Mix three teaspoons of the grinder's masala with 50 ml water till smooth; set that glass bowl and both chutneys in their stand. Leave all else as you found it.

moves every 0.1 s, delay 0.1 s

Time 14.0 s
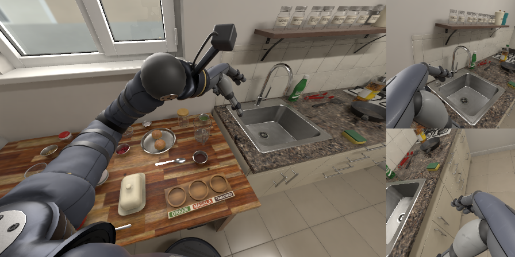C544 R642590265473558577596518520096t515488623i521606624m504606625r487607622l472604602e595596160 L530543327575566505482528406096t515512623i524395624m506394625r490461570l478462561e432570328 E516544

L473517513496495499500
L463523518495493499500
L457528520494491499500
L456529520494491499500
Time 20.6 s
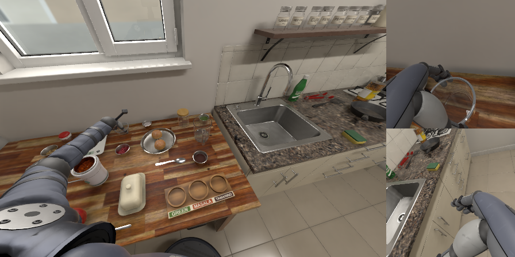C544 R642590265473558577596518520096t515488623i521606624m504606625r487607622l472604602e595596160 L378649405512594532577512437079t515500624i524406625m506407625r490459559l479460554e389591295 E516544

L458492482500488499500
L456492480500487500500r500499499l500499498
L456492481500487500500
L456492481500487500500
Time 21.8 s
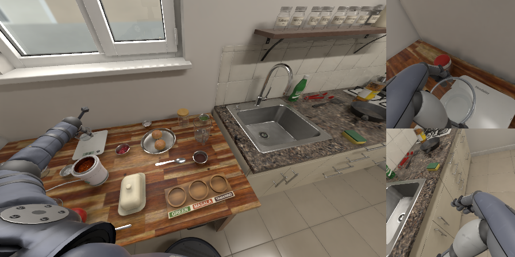C544 R642590265473558577596518520096t515488623i521606624m504606625r487607622l472604602e596596160 L331641385497594534597511479079t515501624i524406625m506407625r490457556l478458551e379582287 E516544

hold
L500506501
L499513503
L499518504
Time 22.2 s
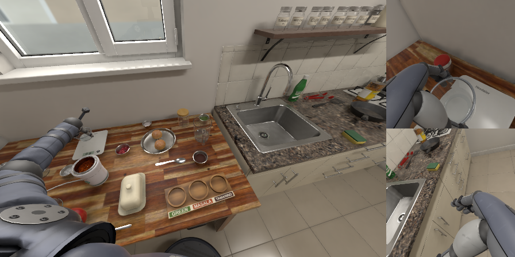C544 R642590265473558577596518520096t515488623i521606624m504606625r487607622l472604602e596596160 L331643386496594534597512479079t515501624i524406625m506407625r490457556l478458551e380583288 E516544

L499519503
L500519501
L500518500
L500514500
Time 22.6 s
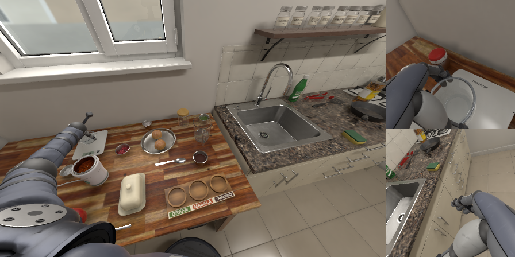C544 R642590265473558577596518520096t515488623i521606624m504606625r487607622l472604602e596596160 L331652387496594534597512479079t515501624i524406625m506407625r490457556l478458551e385587291 E516544

L500509500
L500505500
hold
hold
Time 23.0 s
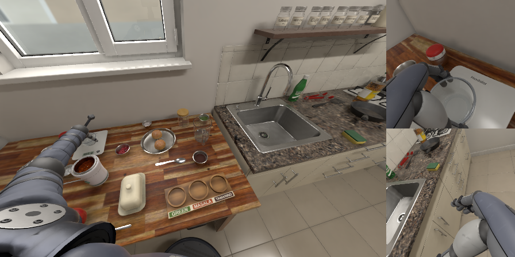C544 R642590265473558577596518520096t515488623i521606624m504606625r487607622l472604602e595596160 L331655387496594534597512479079t515501624i524406625m506407625r490457556l478458551e387589294 E516544

hold
Lt500486501i499510501m501506500
Lt500495501i500503501m500502500
Lt500501500i500499500m500499500
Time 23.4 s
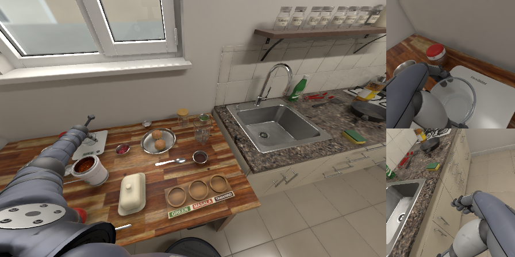C544 R642590265473558577596518520096t515488623i521606624m504606625r487607622l472604602e595596160 L331655387496594534597512479080t515501624i524406625m506406625r490457556l478458551e387589294 E516544

Lt500502500i500498500m500498500
Lt500503500i499497500m500497500
Lt500504500i499497500m500496500
Lt500509499i499492499m500490500r500500503l500501504
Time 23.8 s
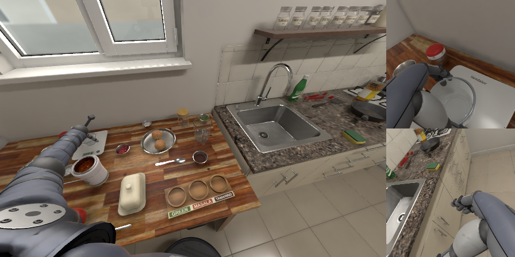C544 R642590265473558577596518520096t515488623i521606624m504606625r487607622l472604602e595596160 L331655387496594534597512479087t515504624i524401625m506403625r490457556l478458551e387589294 E516544

Lt500508498r500501504l500501503
Lt500504499i500496500m501495500r500502507l501502506
Lr500501504l500501503
L500499500r500500504l500500503
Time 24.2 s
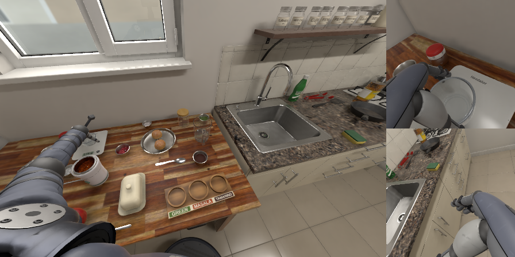C544 R642590265473558577596518520096t515488623i521606624m504606625r487607622l472604602e595596160 L331655387496594534597512479096t515512623i524394624m506395625r490459561l478460555e387589294 E516544

L500493498r500500502l500500502
L501486495r500500502
L501477491r500500502l501501502e478484480
L502470489r500500502l501500501
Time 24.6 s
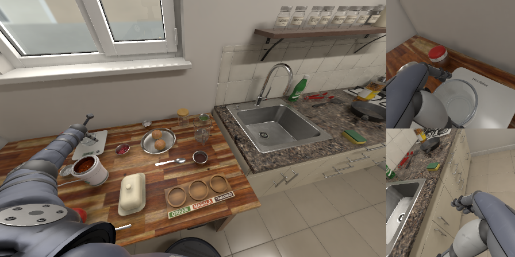C544 R642590265473558577596518520096t515488623i521606624m504606625r487607622l472604602e595596160 L331651385496594534597512479096t515512623i524397625m507395625r490459564l478460558e385588291 E516544

L502465489r500501501l501500501
L502464492500500499500
L501467497
L501474499
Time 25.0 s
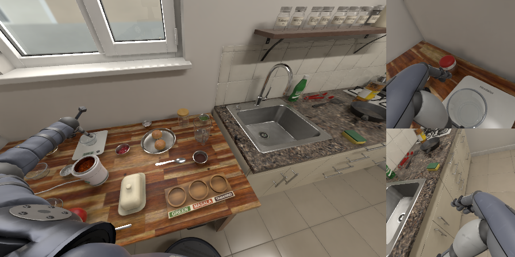C544 R642590265473558577596518520096t515488623i521606624m504606625r487607622l472604602e596596161 L332636382496594535597512479096t515512623i524397625m507395625r490460566l479461559e375578283 E516544

L500486500
hold
hold
L500500500
hold
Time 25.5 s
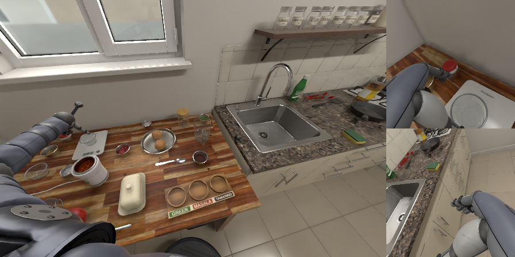C544 R642590265473558577596518520096t515488623i521606624m504606625r487607622l472604602e596596160 L332631381496594534597511479096t515512623i524397625m507395625r490460566l479461559e373574281 E516544

Li500497499
Lt500506498i499490496m499495498r499500506l500501502
Lt499515493i498483491m499487493r498492527l500500516
Lt500521487i498480486m498483489r496456548l497481540
Lt503519486i498483486m498484488r494417534l492439539
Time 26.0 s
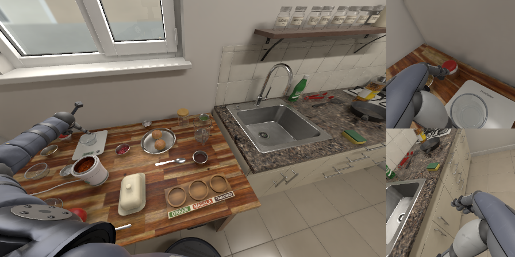C544 R642590265473558577596518520096t515488623i521606624m504606625r487607622l472604602e595596160 L332631381496594534597511479096t515521619i522385620m506387621r490458583l479462569e373574281 E516544

Lt503511489i499489489m499489491r495419511l490419511
Lt501505495m499491493r502455494l493436488
Lt497501498r503483492l498468480
Lt498500499r503493496
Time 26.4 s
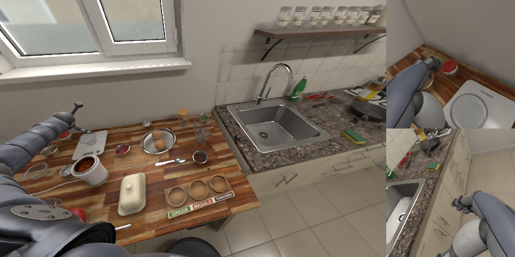C544 R642590265473558577596518520096t515488623i521606624m504606625r487607622l472604602e595596160 L332631381496594534597511479096t517536607i521371607m504371610r486375608l469382591e373574281 E516544

L505498502500502499500t499493506i500510508m500510508r501506506l503504504
L515496504499505497500t500488509i500513510m500512510r500511509l502505505
L527493507499508494500t500489509m500511509r500508506l501505505
L538491510498511491500t500493505r500504503l500504503
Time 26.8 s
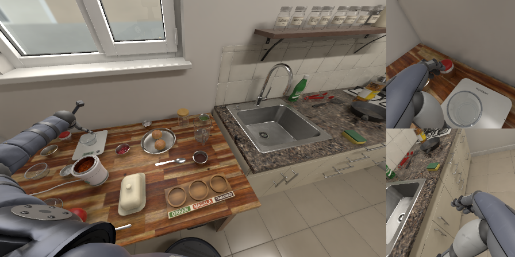C544 R642590265473558577596518520096t515488623i521606624m504606625r487607622l472604602e596596160 L337630383501594534596508474096t515528613i521380615m504379617r487380613l472383592e373573281 E516544

L546491512498514489500i500503501m500502500
L549492513499515489500t500506496i500500501m500501500
L549496512500515489500t500502498
L550500511500515489500t499500500
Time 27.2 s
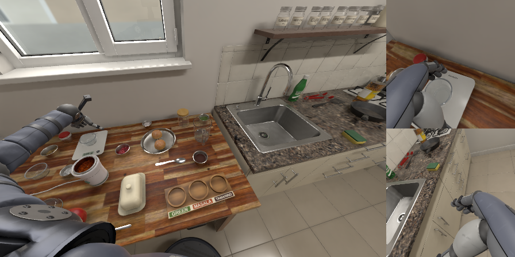C544 R642590265473558577596518520096t515488623i521606624m504606625r487607622l472604602e595596160 L354627387519593530591495458096t515525616i521384617m504383618r487381615l472388597e372572281 E516544

L550503510501514489500t500497502
L550504510502514490500t500493503i500505502m500502501e505508505
L551505509503514490500t500499501i500501500m500499500
L551504508503513490500m500499500
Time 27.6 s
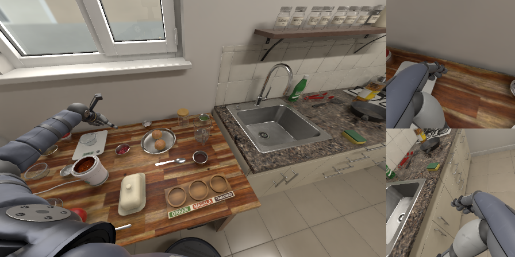C544 R642590265473558577596518520096t515488623i521606624m504606625r487607622l472604602e596596160 L377628391539589525577483439096t515523617i521384618m504383619r487382615l472388597e374575283 E516544

L552506507504512490500
L551505508505512491500i500499499
L551505507505512491500
L551505507505511491500
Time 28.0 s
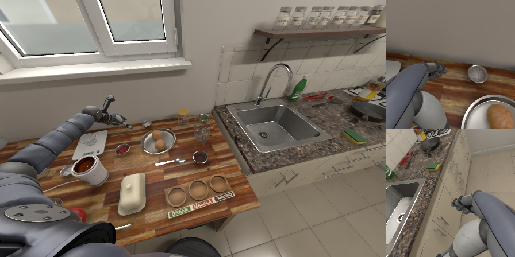C544 R642590265473558577596518520096t515488623i521606624m504606625r487607622l472604602e595596160 L400630395556580521561477425096t515523617i521384618m504382619r487382615l472388597e378582286 E516544

L552506506506511491500
L553506505507511490500
L552506504507510491500
L551506504507509491500
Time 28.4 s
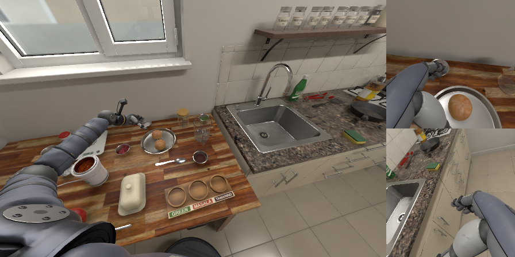C544 R642590265473558577596518520096t515488623i521606624m504606625r487607622l472604602e595596160 L426632397571569516542477412096t515523617i521384617m504382619r487382615l472388597e384591288 E516544

L552506504508508491500e518519506
L553506503508508491500
L553506502508507491500
L552507502509506491500
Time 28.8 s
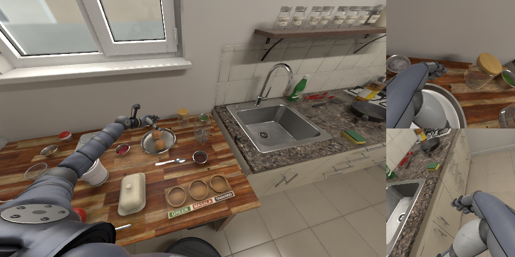C544 R642590265473558577596518520096t515488623i521606624m504606625r487607622l472604602e596596160 L449634399581557514528483406096t515523617i521384617m504382619r487382615l472388597e393599291 E516544

L550509502509505491500
L550511501508505491500
L550515500508504492500
L549520499508503492500
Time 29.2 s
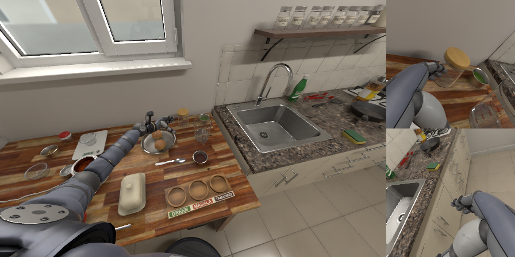C544 R642590265473558577596518520096t515488623i521606624m504606625r487607622l472604602e596596160 L472637399589544513518492402096t515523617i521384617m504382619r487382615l472388597e406609293 E516544

L542521499506502493500
L532518499505502495500
L520512499
L508505499502500499500
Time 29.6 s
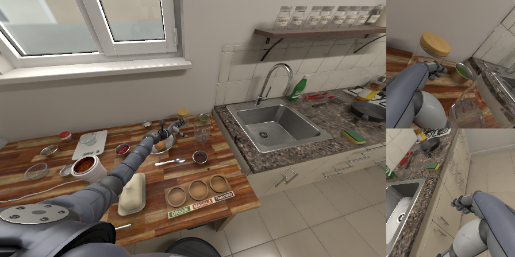C544 R642590265473558577596518520096t515488623i521606624m504606625r487607622l472604602e595596160 L488645399593534513515499401096t515523617i521384617m504382619r487382615l472388597e422618293 E516544

hold
L499500500500500500500
hold
L504502500
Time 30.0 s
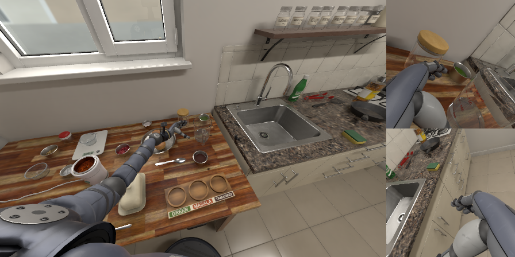C544 R642590265473558577596518520096t515488623i521606624m504606625r487607622l472604602e596596160 L490646399593534514515500401096t515523617i521384617m504382619r487382615l472388597e425619293 E516544

L510504500
L517507501
L522509502
L525509503
